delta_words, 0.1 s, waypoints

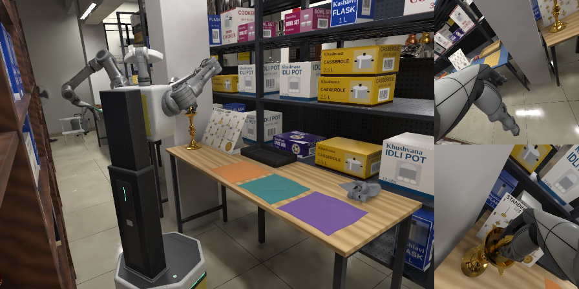R -214 317 2005, 0 100 0, 85 0 52, 18, tips 16 33 134, 26 66 135, 7 68 135, -11 47 60. L -910 327 1900, 0 100 0, -55 0 -84, 104, tips 9 10 133, 25 -112 135, 7 -113 135, -11 -113 131. Base. Camera 597, -2 28 96, 100 6 0

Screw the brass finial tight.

R near 1 ccw 1 open 3t500499500i500501500m500501500r500500500 L right 0 tipaway 0 B500500500
